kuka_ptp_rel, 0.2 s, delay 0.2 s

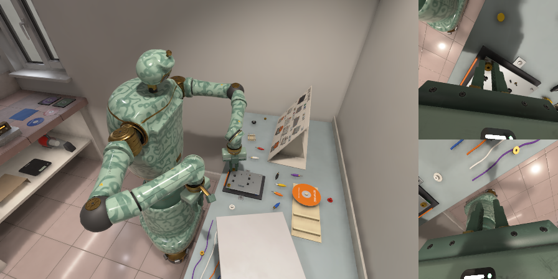R joints 106 73 -94 129 -123 110 38, 388 -309 134, -1 0 -100, -31 -95 0, 21. L joints 99 12 -103 95 115 -92 40, 456 1 42, 0 0 -100, 94 34 0, 15. Torso joints 271. Base. Camera 617 -753 857, -27 73 -63, 95 31 -5

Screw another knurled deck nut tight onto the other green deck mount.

L: PTP_REL {A1 -2.25, A2 0.24, A3 2.68, A4 -0.11, A5 -0.56, A6 -3.32, A7 -20.83}
L: GRIP(8.4)
